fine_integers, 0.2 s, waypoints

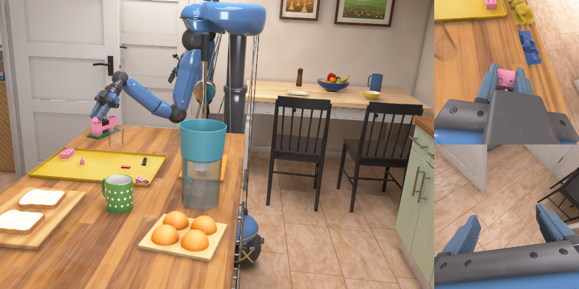R 311 -540 101, 43 -60 -67, -54 -77 34, 94. L 454 512 92, 26 72 -64, 94 -34 0, 30. Base. Camera -237 2289 599, 8 -95 -32, -99 -10 5
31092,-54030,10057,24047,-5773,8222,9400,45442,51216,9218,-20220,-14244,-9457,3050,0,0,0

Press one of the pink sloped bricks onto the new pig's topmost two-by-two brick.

31099,-54024,10056,24047,-5773,8222,9400,45455,51213,8704,-20264,-14267,-9398,61,-7,-2,0
